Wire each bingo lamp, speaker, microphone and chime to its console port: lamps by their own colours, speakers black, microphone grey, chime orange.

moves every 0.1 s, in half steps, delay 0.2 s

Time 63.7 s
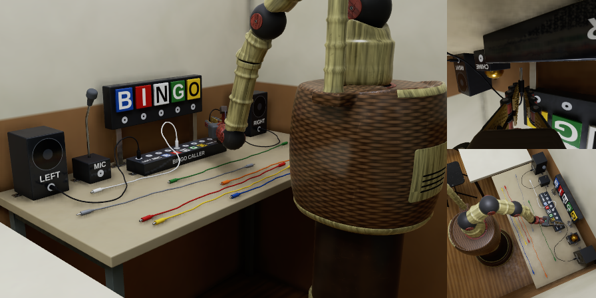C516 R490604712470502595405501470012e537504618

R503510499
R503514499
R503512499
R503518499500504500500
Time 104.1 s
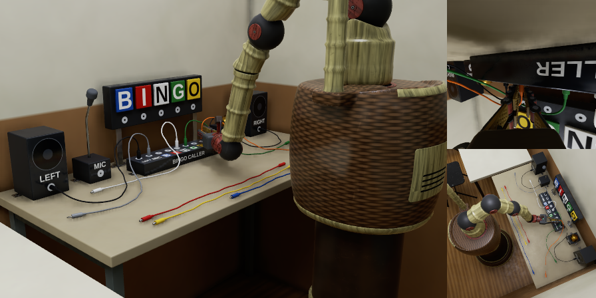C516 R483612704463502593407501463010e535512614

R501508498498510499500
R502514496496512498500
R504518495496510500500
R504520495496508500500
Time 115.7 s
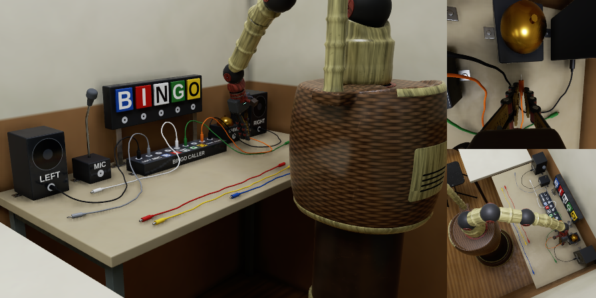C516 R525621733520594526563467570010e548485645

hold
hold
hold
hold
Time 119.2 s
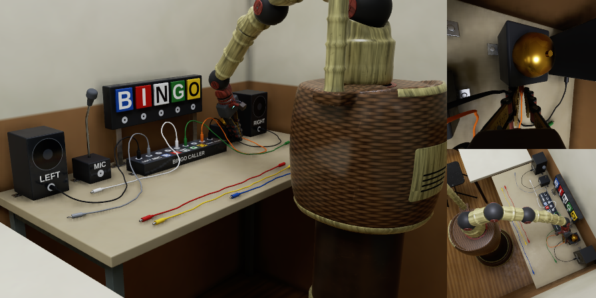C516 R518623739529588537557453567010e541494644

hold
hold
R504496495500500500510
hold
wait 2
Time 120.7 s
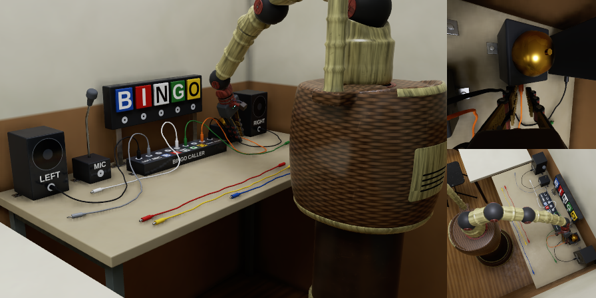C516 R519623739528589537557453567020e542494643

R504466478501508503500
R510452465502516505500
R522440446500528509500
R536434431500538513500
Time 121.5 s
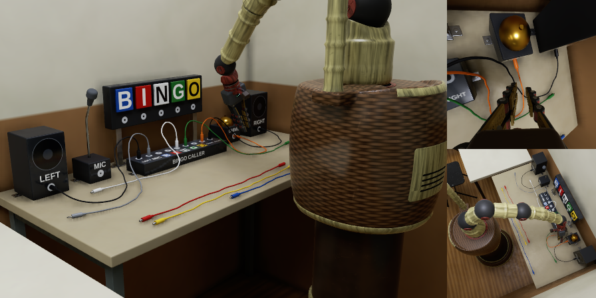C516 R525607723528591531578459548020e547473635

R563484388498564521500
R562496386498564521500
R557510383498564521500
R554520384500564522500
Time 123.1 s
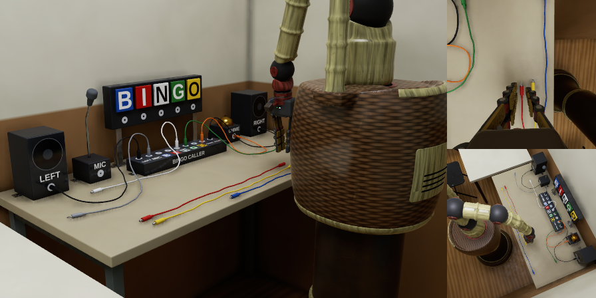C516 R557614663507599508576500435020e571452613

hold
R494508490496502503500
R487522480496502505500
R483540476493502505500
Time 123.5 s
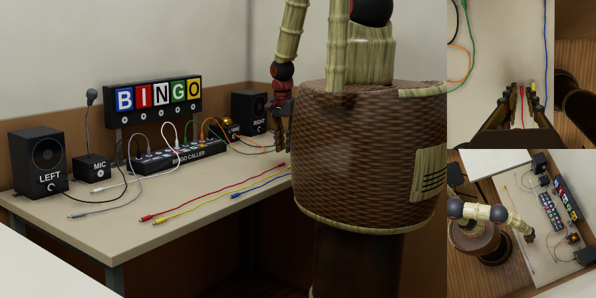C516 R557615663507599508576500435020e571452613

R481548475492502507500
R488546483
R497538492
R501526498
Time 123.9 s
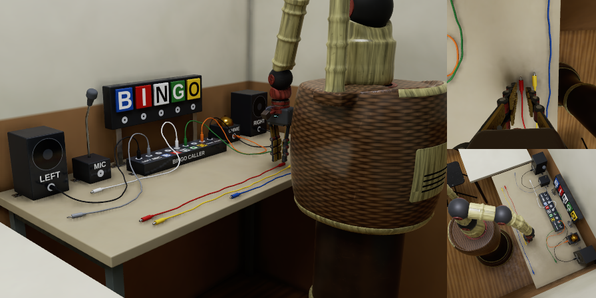C516 R553624658503600502574499433020e568457618

R501516498
R504512495500500500480
hold
hold
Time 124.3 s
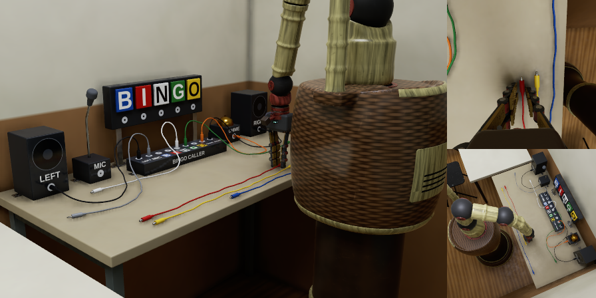C516 R552627658502600502574500433020e567462620

hold
hold
hold
hold
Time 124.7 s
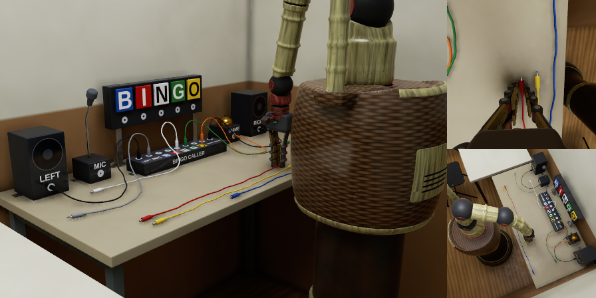C516 R552628659501600502574500433012e567462620

hold
hold
hold
R506500492
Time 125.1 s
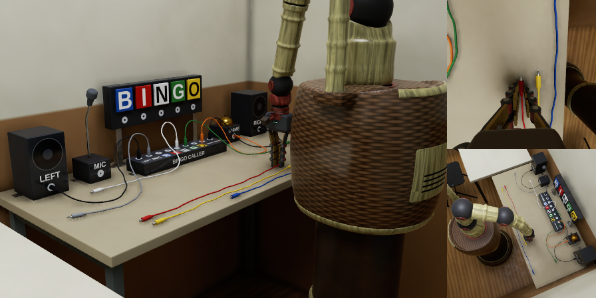C516 R552628659501600502574501433010e567462620

R506490492
R498470495497498496500
R487450500495498497500
R467440504489502499500
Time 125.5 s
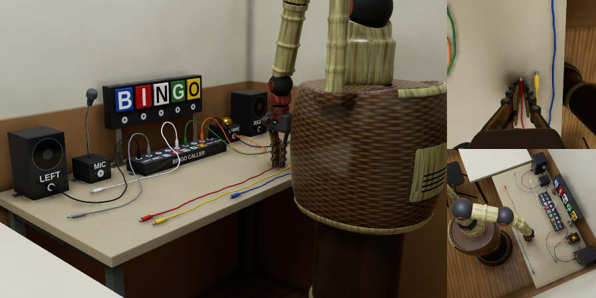C516 R553627658502600502574500433010e567461620

R449440504481508502500
R425448508474518512500
R410458512472530522500
R403464513474544534500
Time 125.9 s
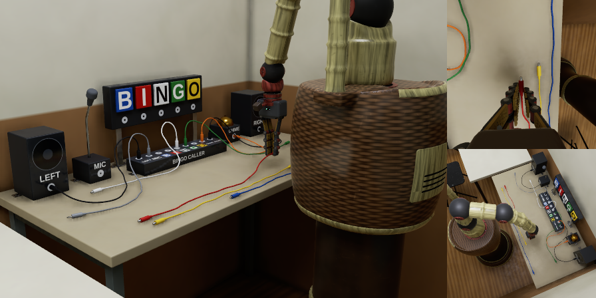C516 R545615659502600493572494431010e565455619

R400466514478556545500
R398466513484562552500
R396464516487564554500
R396466516487564554500e511524496
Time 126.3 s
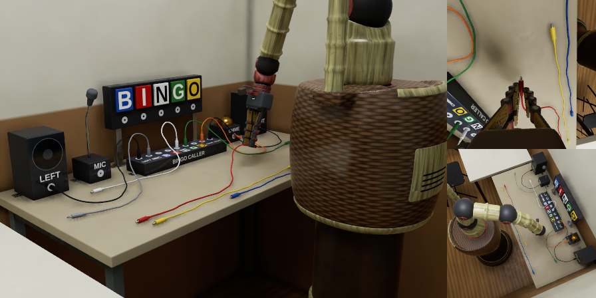C516 R524609662474594480548494412010e565455623

R396466518489560555500
R399474515491556556500e499544493
R406482510494550557500e488552503
R415494505502546559500
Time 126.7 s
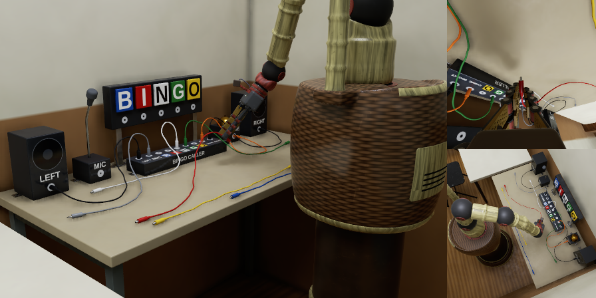C516 R505603664440579489512496401010e568459621

R421502506509542560500e463586511
R427510500515536556500
R432518503521534553500
R433520501524530547500
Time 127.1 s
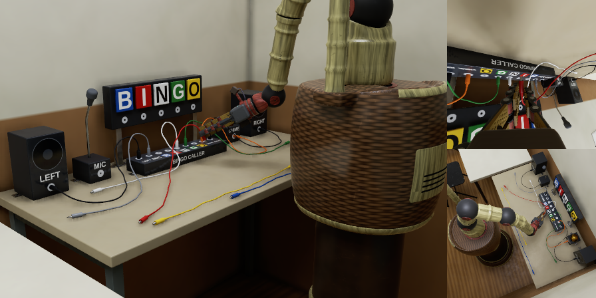C516 R484602666412545516480494402010e563471621

R433518501522526542500
R432514507519518534500
R434514512514512522500
R443510517507506512500e439546521
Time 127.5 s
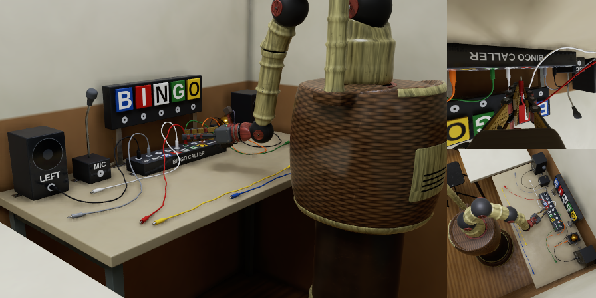C516 R469607667408512537463499407010e553495617

R454504517
R465502516
R477498511
R489498504
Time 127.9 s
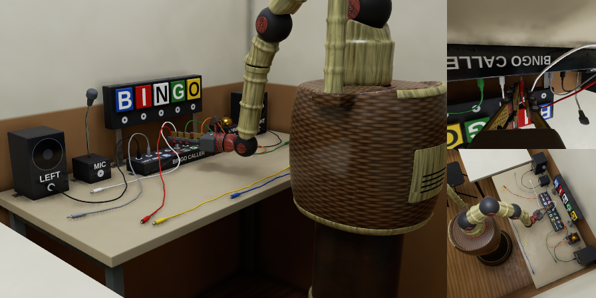C516 R457609671409503541459501409010e542507619

R497496501
hold
hold
hold
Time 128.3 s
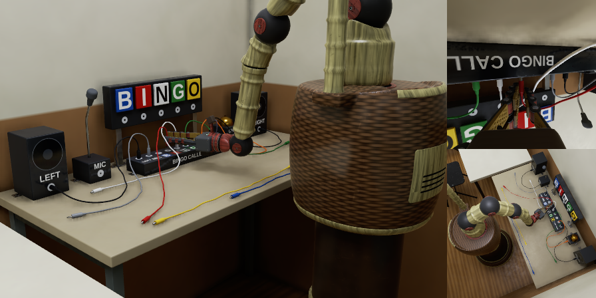C516 R454609671409503541459501409010e540508619

hold
R504496502
hold
hold
hold
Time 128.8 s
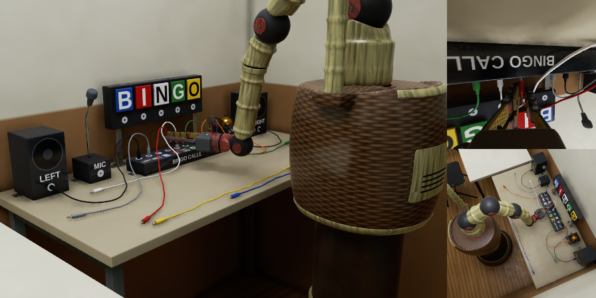C516 R455610672409503541459501409010e540508619

R504502500
R504506500
R504510502
R502510501
R503510499500496500500
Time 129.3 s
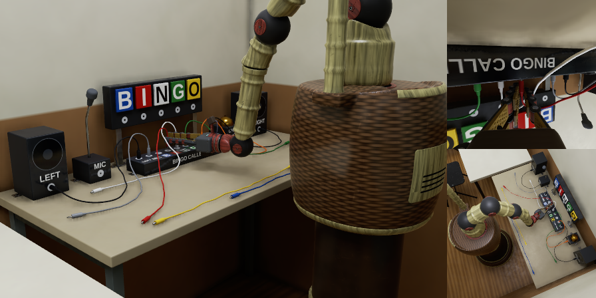C516 R455611672409503541459501409010e540509619

R504510500500492500500
R507514499499488497500
R508518497498488495500
R508522497498490495500
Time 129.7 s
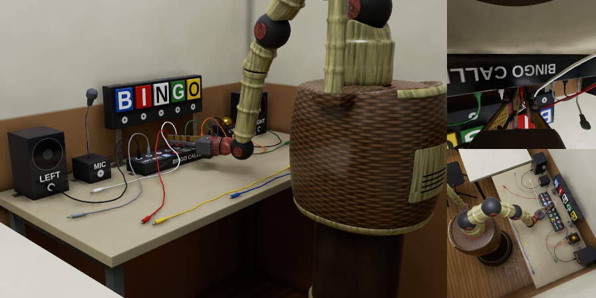C516 R455613672408502538462501408010e541512620

R509524495498494495500
R509524495497494492500
R509520495497494492500
hold
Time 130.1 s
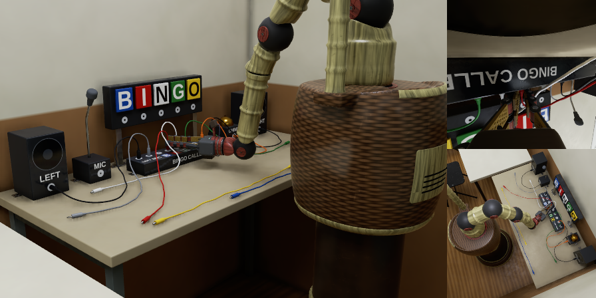C516 R455614672405501531469501405010e543515623

hold
hold
R506508496499500497500
R504504497498500499500
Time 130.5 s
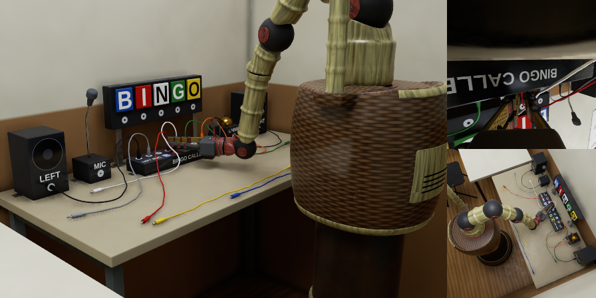C516 R455615672404503528472501404010e543515624

R503498499500500500500
R502494501500500500500
hold
hold
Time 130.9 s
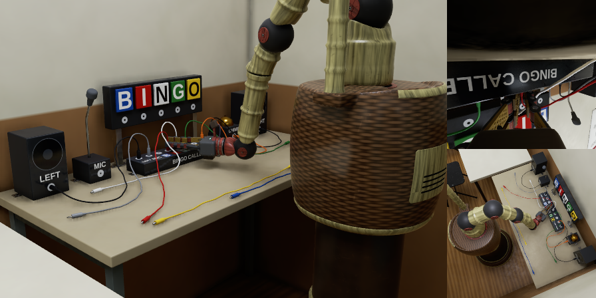C516 R455615672404502528472501404010e543515625

R502494501501500503510
hold
hold
hold
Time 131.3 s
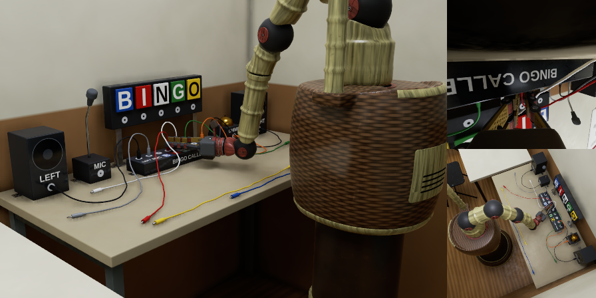C516 R455615672404502528472501404010e544515625

hold
hold
hold
hold
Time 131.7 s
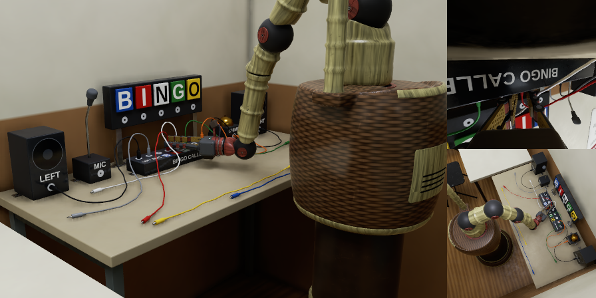C516 R455614673404501528472501404020e544515625

R511496496
R521496493
R539492488499500497500
R552486485497498492500
R567476481491494482500
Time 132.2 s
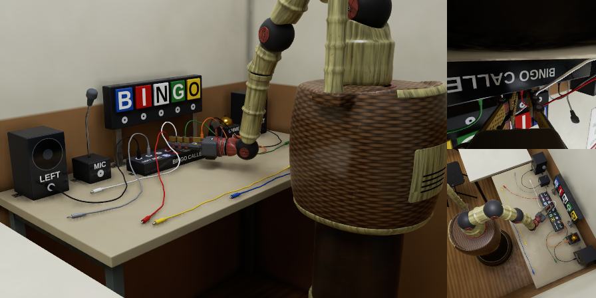C516 R457614672404502528472501404020e544514625

R575468479486488473500
R575460479484480463500
R570458479483476458500
R571460481484470450500
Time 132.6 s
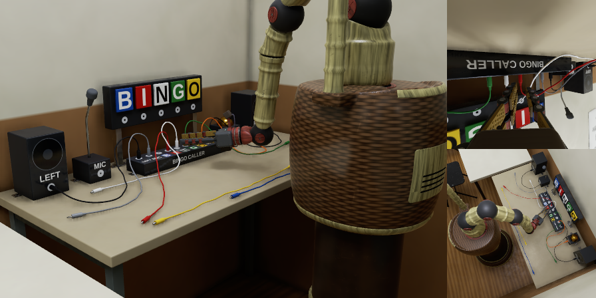C516 R471610667404518522477498403020e552500627

R581466479489464441500
R593474483496460436500
R605484486505458436500
R616496490513454437500
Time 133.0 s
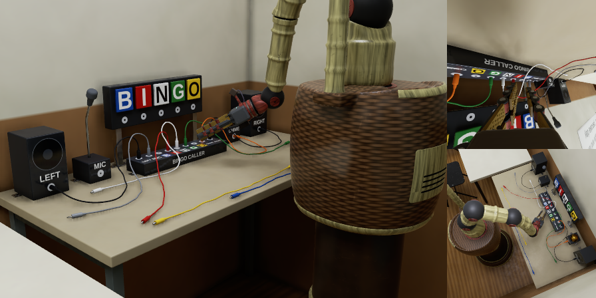C516 R487603663415553499497493400020e561472629

R624502492517450437500
R630504494519448438500
R630504494517446442500
R628506493517444446500
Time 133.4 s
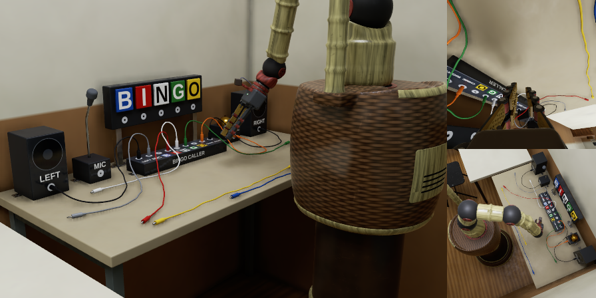C516 R511602661449584483527497404020e564451630

R623506493516446450500
R616506494518450453500
R613512497522456460500
R609522495525462468500
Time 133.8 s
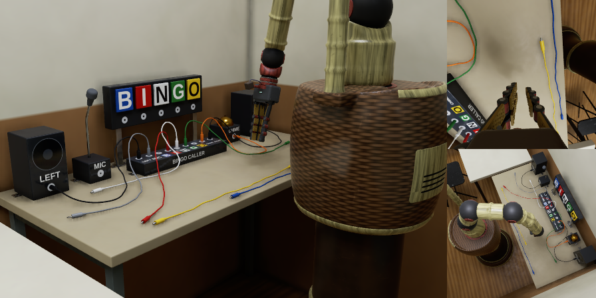C516 R537604660488598482559493420020e563441632

R597530496526472479500
R583536498525484490500
R559534498521494499500
R537526498513500504500
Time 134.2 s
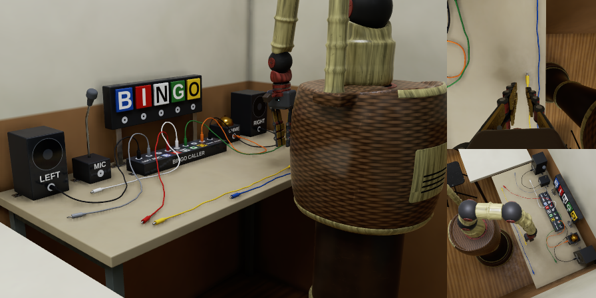C516 R558609659509600499575493434020e564440631

R518514500507502504500
hold
hold
hold
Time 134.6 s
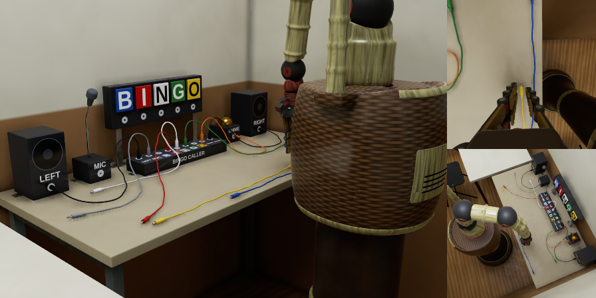C516 R566615659506600507575500434020e570445627

hold
hold
hold
R499498497
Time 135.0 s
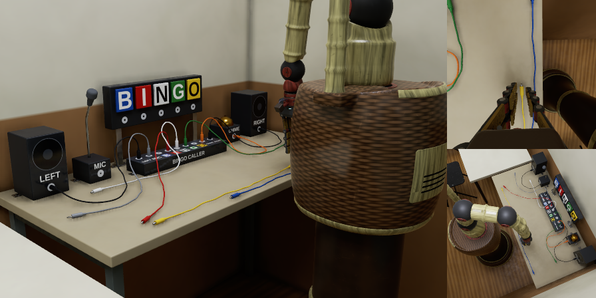C516 R565615659507600507575499434020e570445627

hold
hold
hold
R495508488499500502500
R487522480496500505500
